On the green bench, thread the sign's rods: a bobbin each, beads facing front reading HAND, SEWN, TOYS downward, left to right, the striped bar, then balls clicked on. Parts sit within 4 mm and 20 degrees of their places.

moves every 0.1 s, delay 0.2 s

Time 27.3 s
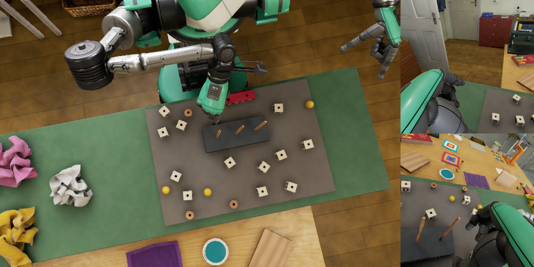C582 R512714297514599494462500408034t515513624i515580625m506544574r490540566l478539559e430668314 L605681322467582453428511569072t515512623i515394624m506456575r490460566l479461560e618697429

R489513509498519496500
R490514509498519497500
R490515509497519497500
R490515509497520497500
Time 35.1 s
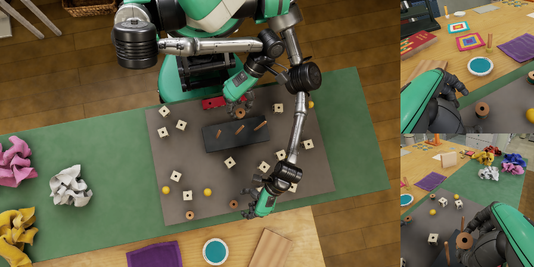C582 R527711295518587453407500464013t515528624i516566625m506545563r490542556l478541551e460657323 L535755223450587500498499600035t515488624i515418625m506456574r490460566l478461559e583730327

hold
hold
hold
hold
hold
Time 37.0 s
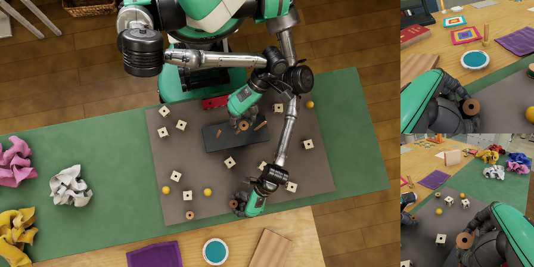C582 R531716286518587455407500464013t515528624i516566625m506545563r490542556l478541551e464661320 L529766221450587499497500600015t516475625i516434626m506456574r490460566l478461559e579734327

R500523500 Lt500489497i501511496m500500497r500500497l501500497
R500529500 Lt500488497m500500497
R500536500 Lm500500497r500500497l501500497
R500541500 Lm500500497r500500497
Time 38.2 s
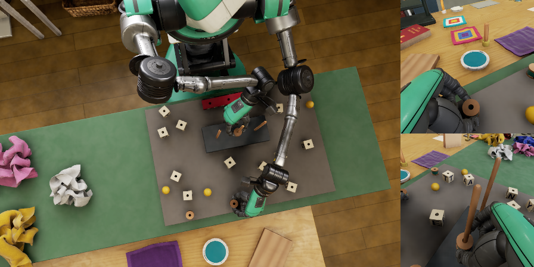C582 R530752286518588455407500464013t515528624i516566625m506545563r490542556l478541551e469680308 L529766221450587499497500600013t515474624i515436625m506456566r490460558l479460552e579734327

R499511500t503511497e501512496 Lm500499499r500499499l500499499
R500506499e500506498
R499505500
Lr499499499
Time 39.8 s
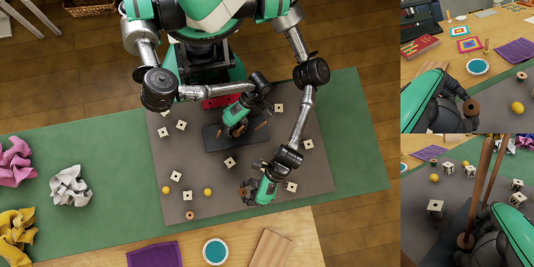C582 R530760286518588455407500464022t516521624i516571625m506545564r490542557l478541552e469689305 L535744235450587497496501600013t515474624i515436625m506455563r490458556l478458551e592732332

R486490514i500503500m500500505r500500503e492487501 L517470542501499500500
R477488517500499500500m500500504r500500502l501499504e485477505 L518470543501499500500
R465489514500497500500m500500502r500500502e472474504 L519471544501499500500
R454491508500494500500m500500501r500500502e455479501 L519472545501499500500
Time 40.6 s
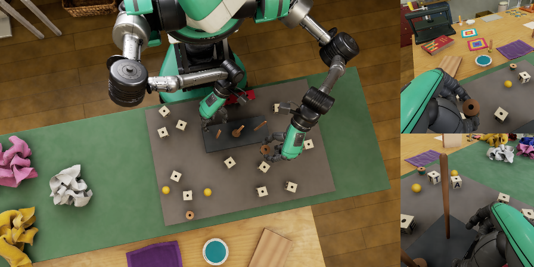C582 R511754292522587457411500455035t515512624i515581626m506543574r490540565l479539559e451678306 L549722266451587495491501600013t515474624i515436625m506455563r490458556l478458551e614728351

R458498477499481500500 L516486538501500500500
R462498472499481501500 L514489531
R465499468499481500500e430530532 L510493523
R468499464499481500500e433544534 L507496516e505498514
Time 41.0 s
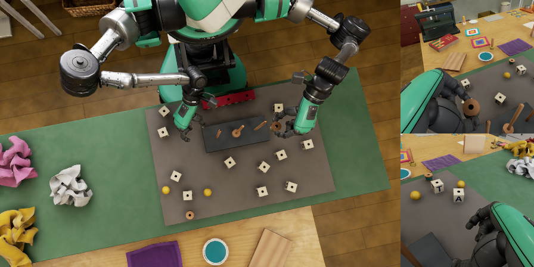C582 R492753285533587464425501433035t515512624i515581626m506543574r490540566l479539559e420677312 L556715283451587494489501599013t515474624i515436625m506455563r490458556l478458551e622724363

R470498461499481500500e444549535 L503498508
R472498458499481501500e459538533
R475498456499481500500e473527527
R479498455499481500500e485519516 L501500500
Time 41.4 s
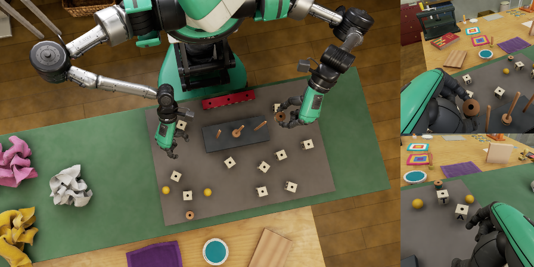C582 R480753272542587474446500416035t515512624i515581626m506543574r490540566l479539559e393692326 L559713291450587494489500599013t515474624i515436625m506455563r490458556l478458551e625723370

R483498454500481500500
R488498453500481500500
R493498451500481499500
R498498451499481499500
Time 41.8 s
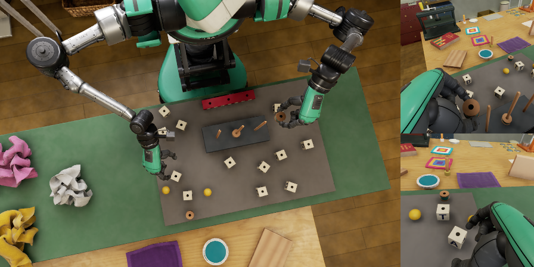C582 R471753252547587488474500403035t515512624i515581626m506543574r490540566l479539559e386700333 L559712291450587495490500599013t515474624i515436625m506455563r490458556l478458551e625723370

R504497450499481499500
R510497450499482500500
R516497449500484499500
R521499450500486499500
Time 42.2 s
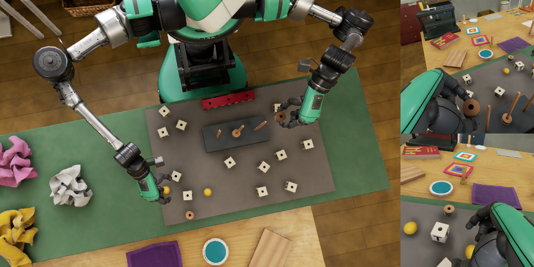C582 R471752233549587501502500400035t515512624i515581626m506543574r490540566l479539559e392699325 L559712291451587495490500599013t515474624i515436625m506455563r490458556l478458551e625723370

R522502457500491499500
R520504466500495499500
R515506477500498499500
R511507486
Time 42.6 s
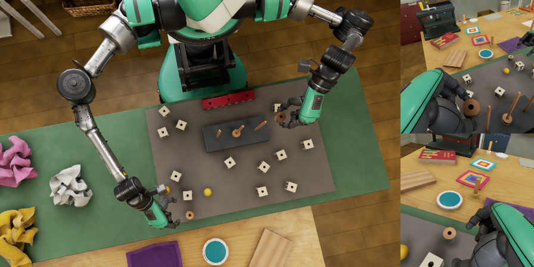C582 R478753215548587509519500402035t515512624i515581626m506543574r490540566l479539559e407702311 L559713290451587495490500599013t515474624i515436625m506455563r490458556l478458551e625723370

R506505494
hold
R501500501
R501500501
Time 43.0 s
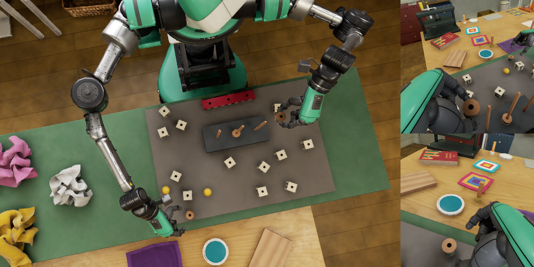C582 R481755210549587510520500402035t515512624i515581626m506543574r490540566l479539559e416706305 L559713290450587495490500599013t515474624i515436625m506455563r490458556l478458551e625723370

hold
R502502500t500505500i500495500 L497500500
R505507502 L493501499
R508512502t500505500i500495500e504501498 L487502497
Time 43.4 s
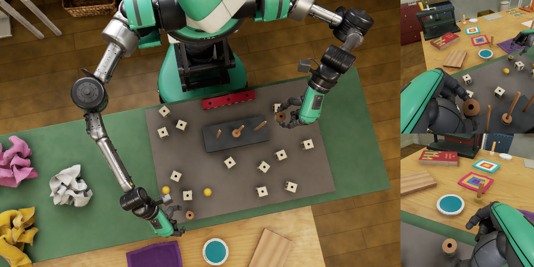C582 R482755210549587510520500402035t515512624i515581626m506543574r490540566l479539559e416706305 L559713290450587495490500599013t515474624i515436625m506455563r490458556l478458551e625723370

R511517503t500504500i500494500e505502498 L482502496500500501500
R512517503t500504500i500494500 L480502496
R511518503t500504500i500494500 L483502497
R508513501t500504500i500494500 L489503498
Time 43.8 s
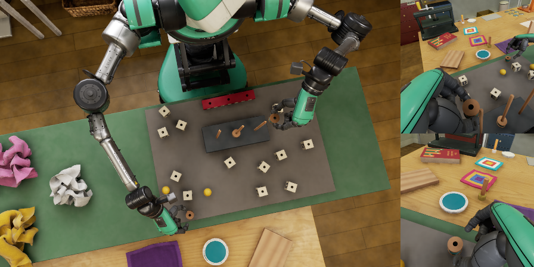C582 R485761211549587510520500402025t515518624i515574626m506543574r490540566l479539559e417706305 L554713289450586495490500599013t515474624i515436625m506455563r490458556l478458551e623724366

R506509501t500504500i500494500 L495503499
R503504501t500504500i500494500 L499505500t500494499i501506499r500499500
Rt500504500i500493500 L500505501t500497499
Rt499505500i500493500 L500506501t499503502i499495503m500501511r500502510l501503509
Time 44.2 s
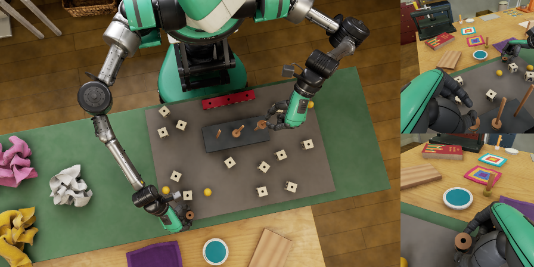C582 R488765211549587510520500402018t515522624i515567626m506543574r490540566l479539559e419709304 L550715288450586495490500599000t516465622i517445623m506455563r490458556l478458551e622724363

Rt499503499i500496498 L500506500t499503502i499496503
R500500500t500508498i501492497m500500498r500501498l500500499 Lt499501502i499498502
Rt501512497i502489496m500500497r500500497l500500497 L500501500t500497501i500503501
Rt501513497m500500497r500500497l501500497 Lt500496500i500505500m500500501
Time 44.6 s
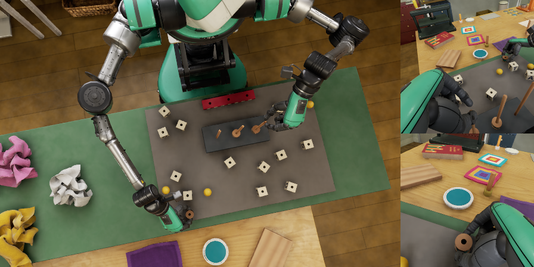C582 R488766212549587510520500402015t515523625i515563626m506543574r490540566l479539559e419709304 L550717288450586495490500599001t515465624i516442625m506456573r490460565l479461559e622725364

Ri502488497m500500497r500500497 Lt500499500i500503500
R500494501m500500497r500500497l501501498 L505497501t500507500i499492499
R501487502m500500497r500500497l500500498 L512494501t500513500i499484499
R502478508m500500497r500500497l500500498 L523493501500497500500t500517500i499480500
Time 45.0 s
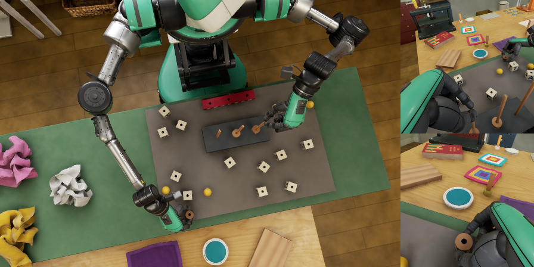C582 R488766212549587510520500402013t515525624i516563626m506544570r490540562l479539556e419709304 L550717288450586495490500599000t515463624i516446626m506456574r490460566l479461560e622725364

R504471516m500500497r500500497l500500498 L532494501500493500500t500518500i499481500
R506466528500499500500 L533498501500488501500t500516500i500485500
R509465538m500500497r500501498l500501498 L528503500500484501500i500491500
R510468544501498500500 L522509500500481501500
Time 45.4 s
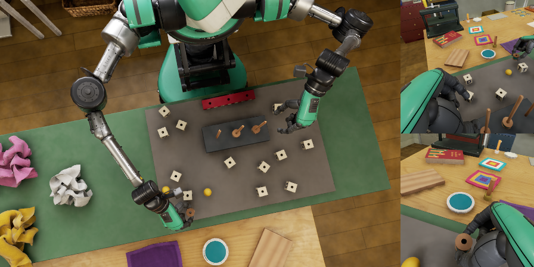C582 R489757216549587509520500402014t515525624i516563626m506544566r490540559l479539553e416704306 L560715288450586492483500599027t515482624i515423625m506456574r490459566l479461560e624724370

R510468545501498500500e478476520 L518510499499480501500
R511468546501497500500m500501498r499501499l500501499e480479521 L516512500499480501500
R511467547500497500500e482481520 L515513500499480501500
R511469547501497500500 L514514500500479501500
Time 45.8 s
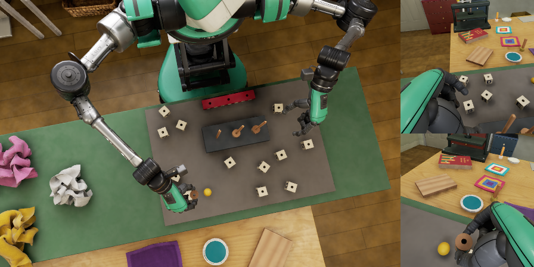C582 R493744233549587510521500402014t515525624i516563626m507544564r491541557l479540552e407694313 L569718287452585478458500591038t515490624i515417625m506456574r490459566l479461560e627721379

R511468546r500502499 L514513499500479501500
R511469546501497500500 L513514499499480501500
R511468546 L513514499499480500500
R511468545501497500500 L513514500499480500500
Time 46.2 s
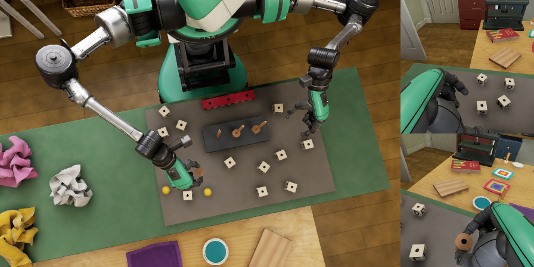C582 R497731251548587512524500403014t515525624i516563626m507545562r490542556l478541551e400688321 L575724287459584465434500575038t515490624i515417625m506456574r490459566l479461560e628720383

R511469544e493488514 L513514500499480501500
R509473539500498500500e495490512 L512515499499480501500
R508477534e497491510 L512515499499480501500
R506483525501499500500 L511515499500480500500
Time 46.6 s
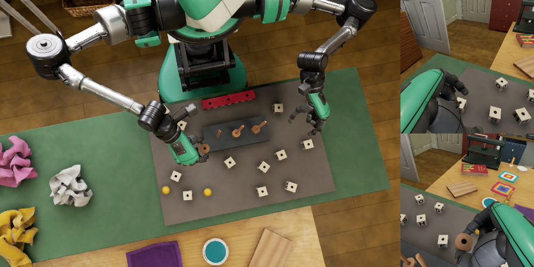C582 R501718269548587513527500404014t515525624i516563626m507545562r490543556l478541551e396684326 L581730286470583453416500554038t515490624i515417625m506456574r490459566l479461560e628722382

R504487518 L511515499500479500500
R502493510 L510515499499479500500e494507484
R501497504e499502499 L510517499499480501500e496500487
L510517499499480500500e497496486
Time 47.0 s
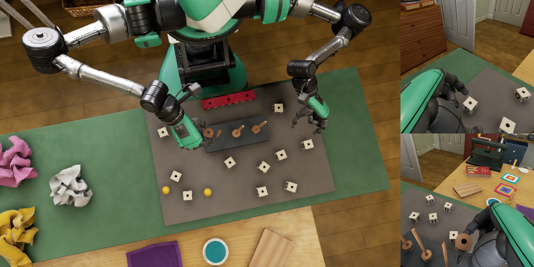C582 R503712279548587514527500404014t515525624i516563626m507545562r490543556l478541551e395682330 L586736286484583446404500528038t515490624i515417626m506456574r490460566l479461560e626727376

L510518498499480500500e495497483
Rt502512497l500501500 L509517498499480500500e495497483
L508519498499480501500e496490484
L509522498499482500500e498489487
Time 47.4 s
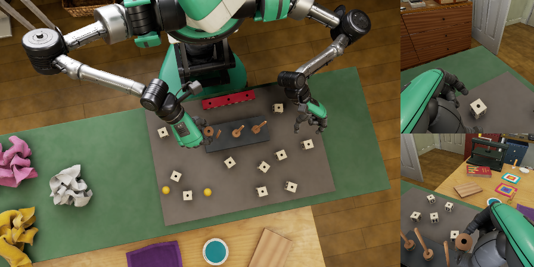C582 R503712279548587514528500404014t515525624i516563626m507545562r490543556l478541551e395682329 L591743285500581442400500500038t515490624i515417626m506456574r490459566l479461560e624726370

L511523497499486500500e498491491
L509523497500491500500e499495494
L506518496e500495497
L503512498501498500500e500496498
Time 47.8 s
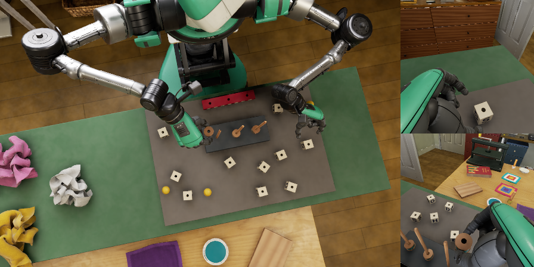C582 R503712279548587514528500404014t516525624i516563626m507545562r490543556l478542551e395682329 L595752284513581442403500477038t515490624i515417626m506456574r490460566l479461560e623723365

hold
L500500500500500500500
hold
hold
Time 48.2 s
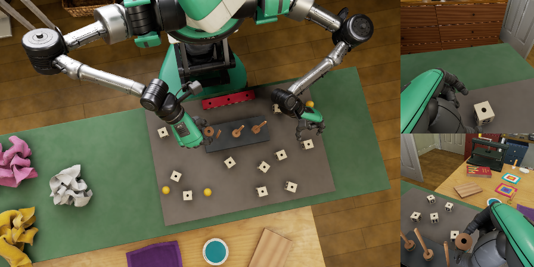C582 R503712279548587514528500404014t516525624i516563626m507545562r490543556l478542551e395682329 L596756283515581443403500474038t515490624i515417626m506456574r490460566l479461560e623721364

R505501502 L500504497t500495500i500504500
R510502503 L501508494t500494500i500505500e499499497
R516503504499500501500 L502512491500500501500t500494500e499496496
R519504504 L503514489t500496500i500505500e498494494
R518504504 L502514489t500497500i500505500e498495494
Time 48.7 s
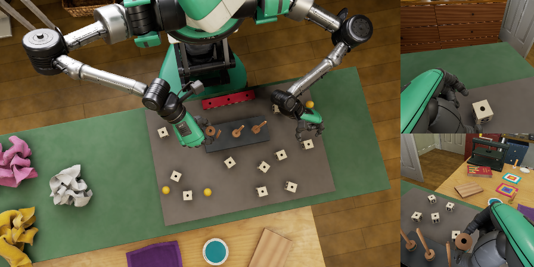C582 R505712280548587514528500404014t516525624i516563626m507545562r490543556l478542551e396681329 L596757282515581443403500475035t515488624i515419626m506456574r490460566l479461560e622721363

R513504503 L502513490t500497500i500505500e498498494
R507503502 L502509493t500496500i500505500
R502505501 L501506496t500496500i500505500
R500505501 Lt500496500i500506500
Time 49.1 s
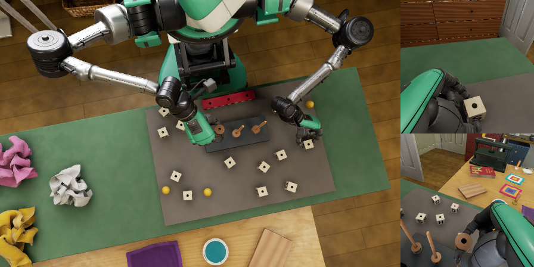C582 R512714281547587513528500404014t516525624i516563626m507545562r490543556l478542551e400678326 L597763278515581443403500475027t515482624i515425626m506456574r490460566l479461560e622720361

R499506500 Lt500496500i500506500
R500506500 Lt500496500i500506500
R500507500 Lt500495500i500506500
R500510500 Lt500497499i500504499
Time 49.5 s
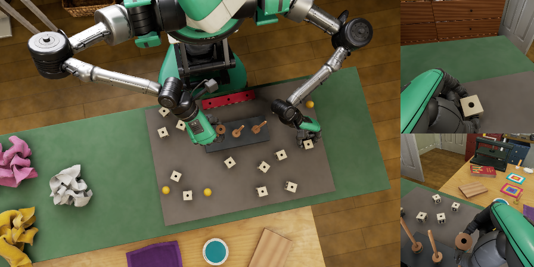C582 R512716281547587513528499404014t516525624i516563626m507545562r490543556l478542551e401678325 L598765276515581443403500475018t515477624i515432626m506456574r490460566l479461560e621720360

R500515500t500512498 Lt501492498i501508497m500500498r500500498l500499498
R500523500500500501500 Lt501488497i502512496m500500497r500500497l501500497
R500530500e500505496 Lm500500497l501500497
R500537500e501506495 Lt501488497m500500497r500500497l501499497
